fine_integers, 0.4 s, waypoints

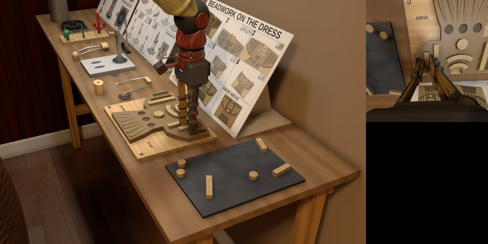R 645 -115 47, 0 0 -100, 37 93 0, 16. Camera -22 -696 579, 63 58 -52, 67 -74 0
64474,-11493,4698,-5909,-30814,32,1632

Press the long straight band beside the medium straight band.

64611,-10850,5987,-5908,-30835,-353,1635
